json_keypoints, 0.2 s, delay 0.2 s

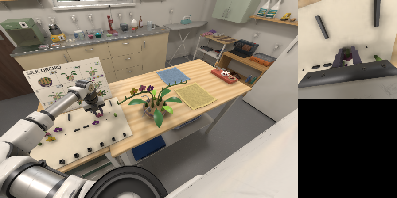R 769 60 30, 0 1 -100, 0 -100 -1, 25. Base. Camera 242 -36 605, 62 -31 -72, -45 -89 0
{"arm": {"points": [768.8, 59.4, 150.5, 769.4, 82.7, 30.6, 769.3, 37.8, 30.3]}, "base": [0.0, 0.0, 0.000]}

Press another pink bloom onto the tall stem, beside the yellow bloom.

{"arm": {"points": [768.7, 59.4, 150.5, 769.4, 70.3, 30.5, 769.3, 50.3, 30.4]}, "base": [-0.1, 0.2, 0.000]}
